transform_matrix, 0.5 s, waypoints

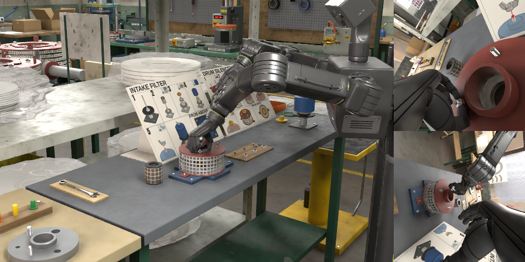R 491 -125 232, 53 -9 -84, 16 99 0, 72, tips 13 -3 104, 18 82 105, 4 81 105, -11 82 102, -23 82 89. L 555 142 81, -7 17 -98, -94 -34 1, 4, tips 14 -27 90, 15 -51 90, 6 -36 59, -8 -34 53, -18 -33 48. Base. Camera 388 1690 614, 11 -95 -28, -99 -12 1
right matrix: -0.831 0.156 0.534 0.491 0.130 0.988 -0.085 -0.125 -0.541 -0.001 -0.841 0.232; gripper: 0.072; thumb: 0.013 -0.003 0.104; index: 0.018 0.082 0.105; middle: 0.004 0.081 0.105; ring: -0.011 0.082 0.102; little: -0.023 0.082 0.089
left matrix: 0.328 -0.942 -0.072 0.555 -0.927 -0.336 0.167 0.142 -0.182 0.012 -0.983 0.081; gripper: 0.004; thumb: 0.014 -0.027 0.090; index: 0.015 -0.051 0.090; middle: 0.006 -0.036 0.059; ring: -0.008 -0.034 0.053; little: -0.018 -0.033 0.048
base: 0.000 0.000 0.000

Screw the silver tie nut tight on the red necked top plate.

right matrix: -0.831 0.155 0.534 0.491 0.130 0.988 -0.084 -0.125 -0.541 -0.001 -0.841 0.232; thumb: 0.013 -0.004 0.104; index: 0.018 0.082 0.104; middle: 0.004 0.082 0.105; ring: -0.010 0.081 0.102
left matrix: -0.261 -0.964 0.046 0.556 -0.947 0.265 0.182 0.144 -0.187 0.004 -0.982 0.082; gripper: 0.000; thumb: 0.015 -0.038 0.085; index: 0.017 -0.043 0.087; middle: 0.005 -0.037 0.056; ring: -0.008 -0.034 0.050; little: -0.017 -0.034 0.045
